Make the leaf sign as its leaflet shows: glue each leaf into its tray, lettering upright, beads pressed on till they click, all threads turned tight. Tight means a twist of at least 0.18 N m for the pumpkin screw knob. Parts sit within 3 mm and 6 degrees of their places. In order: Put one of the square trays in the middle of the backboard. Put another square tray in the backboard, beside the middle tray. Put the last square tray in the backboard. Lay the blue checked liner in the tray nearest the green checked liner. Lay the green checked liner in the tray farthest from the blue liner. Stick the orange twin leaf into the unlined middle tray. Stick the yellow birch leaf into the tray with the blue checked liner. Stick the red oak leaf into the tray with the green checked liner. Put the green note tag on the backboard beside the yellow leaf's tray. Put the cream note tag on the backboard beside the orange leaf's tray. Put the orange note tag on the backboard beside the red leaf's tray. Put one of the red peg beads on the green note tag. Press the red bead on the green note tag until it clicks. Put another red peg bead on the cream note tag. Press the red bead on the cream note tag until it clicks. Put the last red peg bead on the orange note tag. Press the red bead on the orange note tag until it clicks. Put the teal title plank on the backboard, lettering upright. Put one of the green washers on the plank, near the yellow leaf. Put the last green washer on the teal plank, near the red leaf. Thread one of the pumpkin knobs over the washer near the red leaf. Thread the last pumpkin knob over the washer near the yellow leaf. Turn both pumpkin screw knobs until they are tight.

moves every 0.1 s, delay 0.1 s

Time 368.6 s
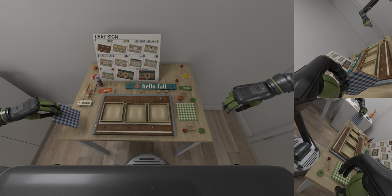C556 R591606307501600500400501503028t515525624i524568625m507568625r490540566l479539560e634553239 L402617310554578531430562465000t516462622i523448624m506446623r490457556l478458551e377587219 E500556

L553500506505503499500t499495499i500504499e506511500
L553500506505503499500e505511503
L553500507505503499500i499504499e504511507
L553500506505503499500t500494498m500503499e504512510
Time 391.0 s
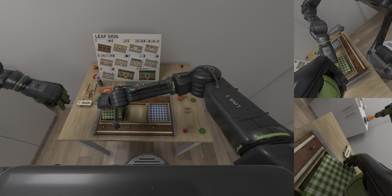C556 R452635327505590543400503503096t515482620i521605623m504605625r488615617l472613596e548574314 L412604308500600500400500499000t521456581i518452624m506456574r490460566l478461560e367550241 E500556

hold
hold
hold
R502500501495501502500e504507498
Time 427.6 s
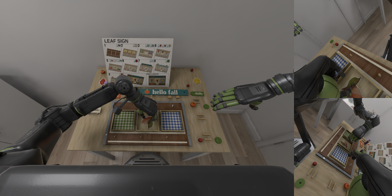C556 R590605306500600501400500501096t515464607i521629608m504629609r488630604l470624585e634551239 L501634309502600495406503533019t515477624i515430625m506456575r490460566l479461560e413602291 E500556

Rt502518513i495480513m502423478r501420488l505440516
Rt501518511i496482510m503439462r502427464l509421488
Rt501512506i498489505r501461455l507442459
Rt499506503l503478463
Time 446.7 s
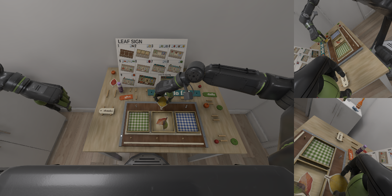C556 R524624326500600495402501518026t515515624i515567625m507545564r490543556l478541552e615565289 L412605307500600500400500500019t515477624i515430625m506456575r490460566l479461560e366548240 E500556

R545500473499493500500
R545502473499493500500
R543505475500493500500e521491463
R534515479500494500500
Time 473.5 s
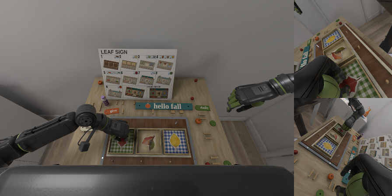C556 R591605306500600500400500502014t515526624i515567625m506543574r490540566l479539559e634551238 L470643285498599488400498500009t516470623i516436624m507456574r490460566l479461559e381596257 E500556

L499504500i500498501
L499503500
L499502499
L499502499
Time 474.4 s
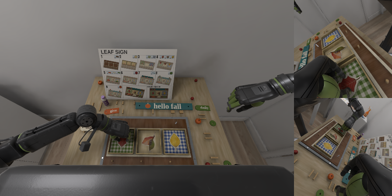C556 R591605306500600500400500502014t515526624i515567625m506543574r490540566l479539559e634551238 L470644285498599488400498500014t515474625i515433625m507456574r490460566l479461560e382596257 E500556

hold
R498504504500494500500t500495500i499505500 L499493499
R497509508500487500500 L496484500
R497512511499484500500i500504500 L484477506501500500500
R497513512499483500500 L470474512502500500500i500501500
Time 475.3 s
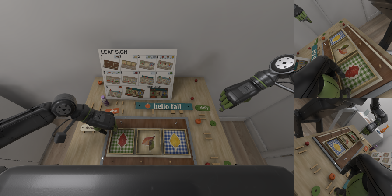C556 R590614313499600499407499463021t515521624i515572625m506543574r490540566l479539559e632558258 L452628292499600491400499500014t515473624i515433625m507456574r490460566l479461560e370573251 E500556

R498513511500482500500 L455475516502500500500
R497513511500482500500 L455475516502500500500
R497513511500483500500 L455475516503500500500
R497513511500483500500 L456475516503500500500
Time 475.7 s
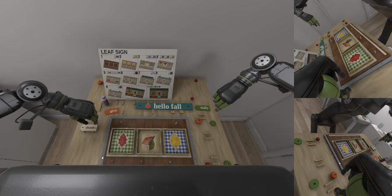C556 R588620318499600499421498439021t515521624i515572625m506543574r490540566l479539559e627563269 L432617300499600495400499500014t515473624i515433625m507456574r490460566l479461560e366556244 E500556

R497513510500482500500 L458475515502500500500
R497513510500482499500e487505522 L461477514502500500500
R498513511500483499500 L471483510
R498512511500483500500 L481489506
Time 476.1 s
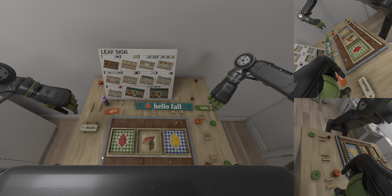C556 R587626323499600498440498420021t515521624i515572625m506543574r490540566l479539559e621566280 L414607307500600499400500499014t515473624i515433625m507456574r490460566l479461560e366549241 E500556

R497513510500482500500 L491494502
R497513510500482500500 L498498500
R498513511500483500500
R498513511500483500500
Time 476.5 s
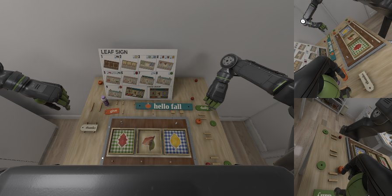C556 R586632329499600497464497407021t515521624i515572625m506543574r490540566l479539559e614569288 L411605308500600499400500499014t515473624i515433625m507456574r490460566l479461560e366549241 E500556

R498513510500482500500
R498514510500483500500
R498516507501487500500 L500499498
R499516504501492500500
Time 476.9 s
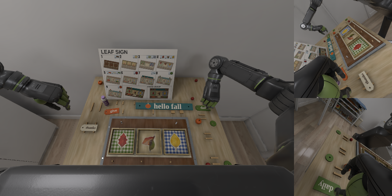C556 R585639333500600496489496401021t515521624i515572625m506543574r490540566l479539559e607572294 L411605308500600499400500499014t515473624i515433625m507456574r490460566l479461560e366549241 E500556

R500509502500496500500
hold
hold
hold
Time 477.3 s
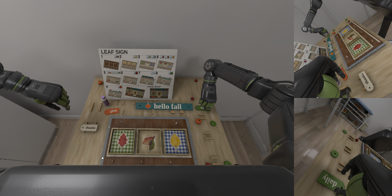C556 R585643334500600497494497400021t515521624i515572625m506543574r490540566l479539559e605574295 L411605308500600499400500499014t515473624i515433625m507456574r490460566l479461560e366549241 E500556

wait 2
R501499499 L502499499
hold
L501499499501500500500
R501499499
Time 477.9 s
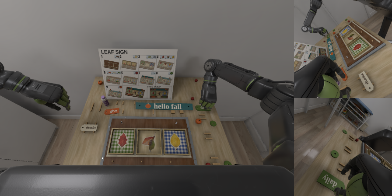C556 R585642334500600497494497400021t515521624i515572625m506543574r490540566l479539559e606574295 L411605308500600499400500499014t515473624i515433625m507456574r490460566l479461560e366549241 E500556

hold
R501501499
R501509499
R502517498e496504501
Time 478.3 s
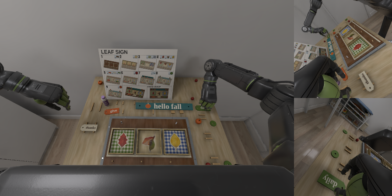C556 R586644334500600497494497400021t515521624i515572625m506543574r490540566l479539559e605574296 L411605308500600499400500499014t515473624i515433625m507456574r490460566l479461560e366548241 E500556

R502517498
R501512499
R501507499
hold
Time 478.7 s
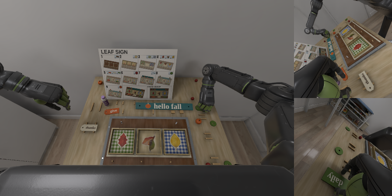C556 R586650334500600497494497400021t515522624i515572625m506543574r490540566l479539559e604576296 L411605308500600499400500499014t515473624i515433625m507456574r490460566l479461560e366548241 E500556

hold
R500501498500500500500
hold
hold
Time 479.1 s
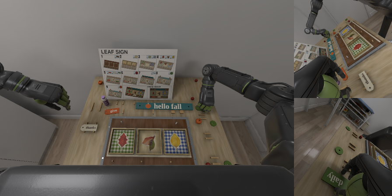C556 R586650334500600497494497400021t515522624i515572625m506543574r490540566l479539559e604576296 L411605308500600499400500499014t515473624i515433625m507456574r490460566l479461560e366549241 E500556

R501501499t500505500i500496500
hold
Rt500505500i499496500
Rt500506500i499495500
Ri500495500
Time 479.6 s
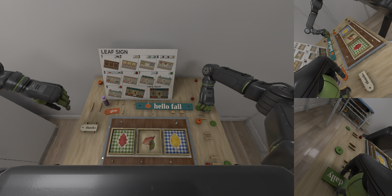C556 R586650335500600498494498400018t515523625i515568625m506543574r490540566l479539559e604576296 L411605308500600499400500499014t515473624i515433625m507456574r490460566l479461560e366549241 E500556

Rt500506500i501500500
Rt501505499i501496499r500500499
Rt501509498i501493498m500500497r500500497l500500498
Rl501500497
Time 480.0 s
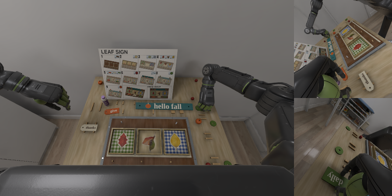C556 R586650334500600497494497400011t515528624i516565625m506543572r490540565l478539558e604576296 L411605308500600499400500499014t515473624i515433625m507456574r490460566l479461560e366549241 E500556

Rt500508498i500493498m500500497r500500497
Rm500500497r500500497l501501498
Rm500500497r500500497l500500498
hold
Rm500500497r500500497l500500498
hold
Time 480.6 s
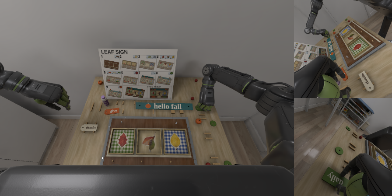C556 R586650334500600497494497400009t515530624i515564625m506543568r491540561l479539555e604576296 L411605308500600499400500499014t515473624i515433625m507456574r490460566l479461560e366549241 E500556

Rm500500497r500501498l500501498
R500497498
R500490498m500501498r499501498l500501498
R500478499
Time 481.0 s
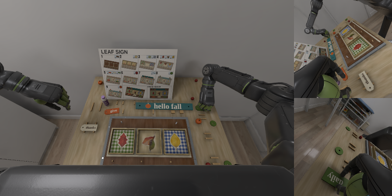C556 R586649334500600497494497400009t515529624i515564625m506544565r491541558l479541553e605575296 L411605308500600499400500499014t515473624i515433625m507456574r490460566l479461560e366549241 E500556

R499470497
R493472488r500502499
R486478478
R479488468500499500500
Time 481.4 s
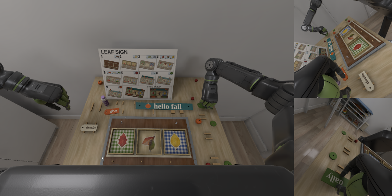C556 R583638331500600497494497400010t515529624i515564625m506545564r490542556l478541551e610571292 L411605308500600499400500499014t515473624i515433625m507456574r490460566l479461560e366548241 E500556

R474496460e513498487
R471499456
R470499456
R469500456499499501500
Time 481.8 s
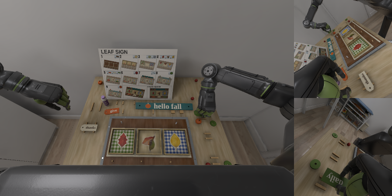C556 R572636314501600498495498400010t515529624i515564625m506545564r490543556l478541551e616571286 L411605308500600499400500499014t515473624i515433625m507456574r490460566l479461560e366549241 E500556

R470500456
R470500456
R470500456
R470500456499499500500e495508503
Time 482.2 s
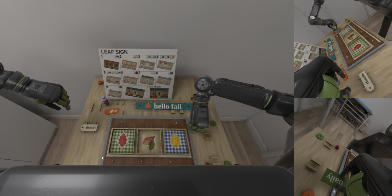C556 R558636295501600498496498400010t515529624i515564625m506545564r490543556l478541551e616574284 L411605308500600499400500499014t515473624i515433625m507456574r490460566l479461560e366549241 E500556

R470500456e493508506
R470500456
R470500457500500501500
R471501458500499501500
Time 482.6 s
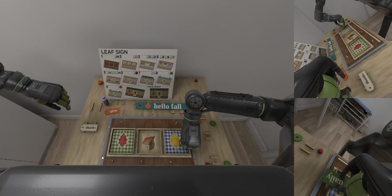C556 R545636275502600497497497400010t515529624i515564625m506545564r490543556l478541551e611580287 L411605308500600499400500499014t515473624i515433625m507456574r490460566l479461560e366549241 E500556

R474503461
R483509474
R493515488
R499511496
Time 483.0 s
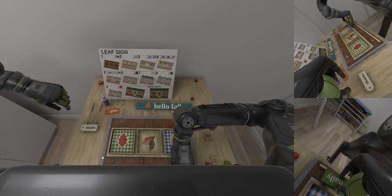C556 R535639262501600497498497400010t515529624i515564625m506545564r490543556l478541551e605587290 L411605308500600499400500499014t515473624i515433625m507456574r490460566l479461560e367549241 E500556

hold
hold
hold
R500500499501500498500
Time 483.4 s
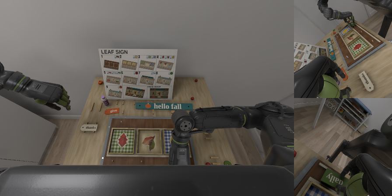C556 R535641262501600497498497400010t515529624i515564625m506545564r490543556l478541551e604588289 L411605308500600499400500499014t515473624i515433625m507456574r490460566l479461560e366549241 E500556

R500500499503500496500
R500500499503500495500
R500500498503500495500
R500500498503500495500
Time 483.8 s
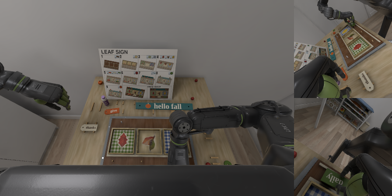C556 R535642262507600500498500400010t515529624i515564625m506545564r490543556l478541551e601589292 L411605308500600499400500499014t515473624i515433625m507456574r490460566l479461560e366549241 E500556

R500500498503501495500
R499500498503501495500
R500500499503500495500
R500501499502500497500
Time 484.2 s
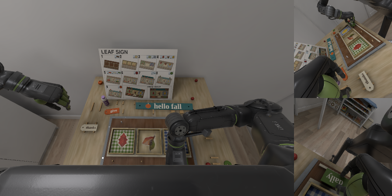C556 R535642261515599505497505400010t515529624i515564625m506545564r490543556l478541551e596590294 L411605308500600499400500499014t515473624i515433625m507456574r490460566l479461560e366549241 E500556

R500502499501500498500
R501503499
R501503499
hold
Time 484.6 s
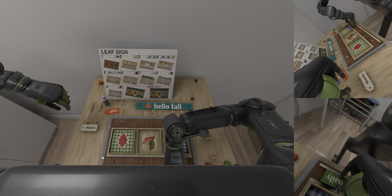C556 R535643261518598506498507400010t515529624i515564625m506545564r490543556l478541551e595591295 L411605308500600499400500499014t515473624i515433625m507456574r490460566l479461560e367549241 E500556

hold
hold
R500501499501500497500
R499502499501500493500
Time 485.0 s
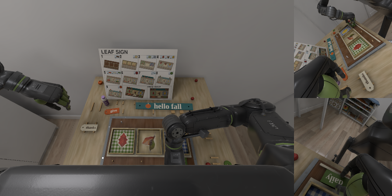C556 R535643261518598506498507400010t515529624i515564625m506545564r490543556l478541551e594591295 L411605308500600499400500499014t515473624i515433625m507456574r490460566l479461560e366549241 E500556

R499502499500500492500
R499502499500500493500
R500501499500500496500
hold
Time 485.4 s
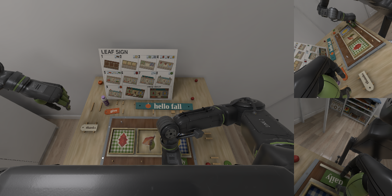C556 R534645261529595507499508400010t515529624i515564625m506545564r490543556l478541551e589593297 L411605308500600499400500499014t515473624i515433625m507456574r490460566l479461560e367549241 E500556

R501500499
hold
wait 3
R501500499
hold
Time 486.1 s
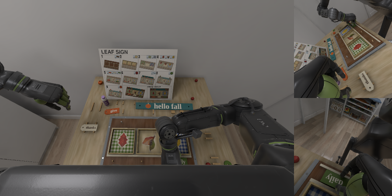C556 R534645261529595507499507400010t515529624i515564625m506545564r490543556l478541551e589593297 L411605308500600499400500499014t515473624i515433625m507456574r490460566l479461560e367549241 E500556

hold
hold
R501500498t501505499i501495499r500499501l500500501 L503508505t500513500i500488500
R501500497t500501500i500499500m500501503r500499502l500500503 L506518511t500524500i500476500
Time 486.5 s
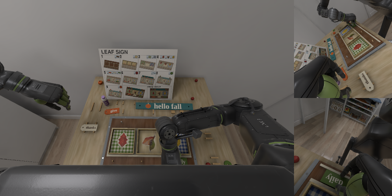C556 R534645261529595507499507400010t515529624i515563625m506544564r490543557l478541551e589593297 L411607309500600499400500499018t515476624i515430626m507456574r490460566l479461560e366551242 E500556

R501499496t500497500i500505501m500499505r500499505l501497504 L509529517t501530501i500470500
R501498496t500496500i500507501m500499509r500498508l500499505 L510536523
R501494497t500496500l500499503 L511540525500500499500t500513498i501488498
R502488499500501500500m500500505r500499504 L512541525
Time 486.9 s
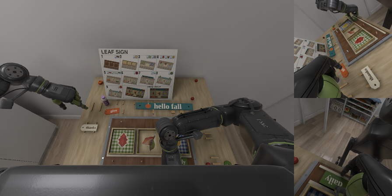C556 R534644260529595507499507400017t515524624i516569625m506543572r490540564l478539557e589593297 L415622318501600498400501499063t516506625i515400625m507456574r490460566l479461560e370570252 E500556

R506481503501504500500t500499500l501500502 L512541525t499503499
R511476507501507501500 L511538523i500499500e516528522
R517478512501512502500 L508530515
R522484516502517503500l500500501 L504521507
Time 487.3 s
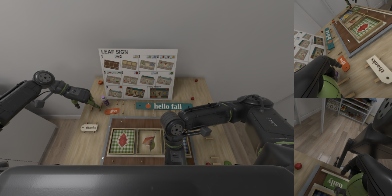C556 R539635263528596505487508401018t515523624i516570626m506543574r490540566l479539559e598586296 L419639328501600498400501500068t515509624i515397624m507456574r490460566l479461560e377583261 E500556

R524486517502518503500 L502511502
R525486518502518503500e541471473 L500503499501500500500
R524487518502518503500
R524487518503518503500 L500498499
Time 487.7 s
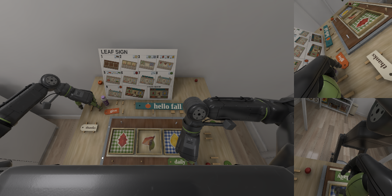C556 R549629271524597500460510409018t515523624i516570626m506543574r490540566l479539559e616575284 L419643329501600499400501500068t515509624i515397625m507456574r490460566l479461560e377585261 E500556

R524486518503518503500
R524486519502518503500
R524487518502518504500
R524487518502518503500
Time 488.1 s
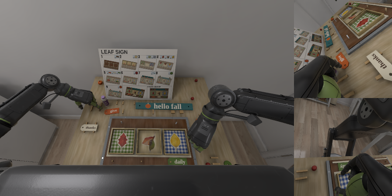C556 R559623280518598498436510424018t515523624i516570626m506543574r490540566l479539559e628565268 L419643329501600499400501500068t515509624i515397625m507456574r490460566l479461560e377585261 E500556

R524486518502518503500
R524486517502517503500
R524486518503518503500
R524486518503518503500
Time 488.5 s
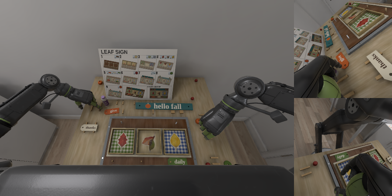C556 R569617288512599497417509445018t515523624i516570626m506543574r490540566l479539559e633558254 L419642329501600499400501500068t515509624i515397625m507456574r490460566l479461560e377585261 E500556

R524487518502518503500
R524487518502518503500
R523486517502518503500
R523486517502518503500
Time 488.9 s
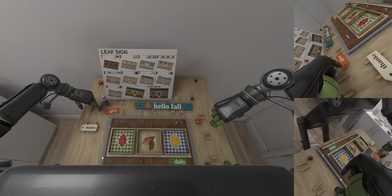C556 R579611296506600497405505471018t515523624i516570626m506543574r490540566l479539559e634553244 L419642329501600499400501500068t515509624i515397625m507456574r490460566l479461560e377585261 E500556

R523486517502517503500
R523486517502517503500
R519488514502515502500
R514491510502511501500
